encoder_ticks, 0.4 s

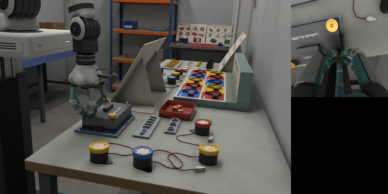R joints 21 25 140 -1 14 134, 369 -116 871, 0 -1 -100, -90 -43 0, 20, tips 0 -18 146, 17 -5 145, 11 13 145, -10 15 145, -17 -6 145. Torso joints 734. Base. Camera 758 -904 1168, -24 93 -28, 97 26 4
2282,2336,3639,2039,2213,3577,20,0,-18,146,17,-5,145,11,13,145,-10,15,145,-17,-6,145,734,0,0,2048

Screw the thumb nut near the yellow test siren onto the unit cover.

2280,2336,3639,2034,2214,3917,18,0,-19,146,17,-5,145,11,14,145,-10,15,145,-18,-6,145,734,0,0,2048
